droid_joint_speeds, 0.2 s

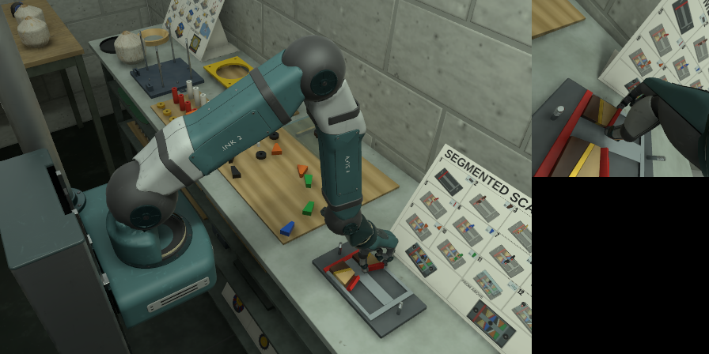R joints 15 52 121 -29 -5, 531 -110 37, -2 -5 -100, 98 -18 -1, 25, tips 15 18 125, 15 72 125, 7 45 63. Torso joints 789. Base. Camera -55 -600 939, 38 65 -65, 86 -52 -2

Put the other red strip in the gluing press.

[0.00, 0.00, 0.00, 0.00, 0.00, 0.77, -0.001, -0.048, 0.006, -0.004, 0.033, 0.004, 0.000, 0.000, 0.000, 0.000, 0.000, 0.000, 0.00]
